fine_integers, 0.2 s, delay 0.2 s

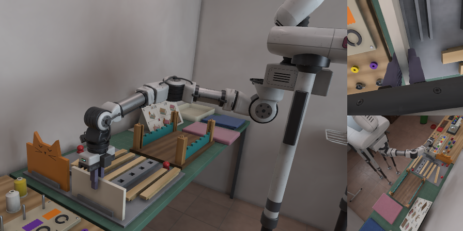R 629 486 856, 0 0 -100, 0 -100 0, 12. Base. Camera 96 1020 1318, 45 -85 -27, -87 -49 10
62860,48580,85602,-31415,-8,22,1168,0,0,0

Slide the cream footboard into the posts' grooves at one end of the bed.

62860,48579,86902,-31410,-16,23,0,-6,-12,-1
